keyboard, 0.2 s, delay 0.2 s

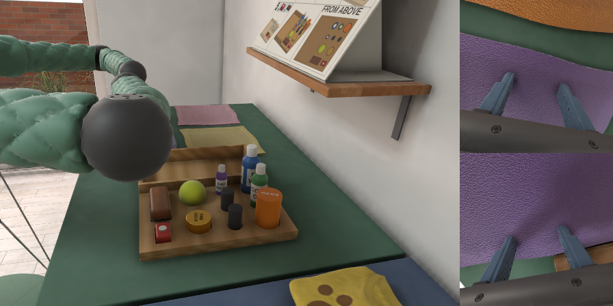R -271 444 862, 0 100 0, 98 0 20, 58. L -305 444 1037, 0 100 0, 98 0 20, 60. Base. Camera 460, 2 44 90, 100 -4 0

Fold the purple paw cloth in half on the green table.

R> x5 L> x8
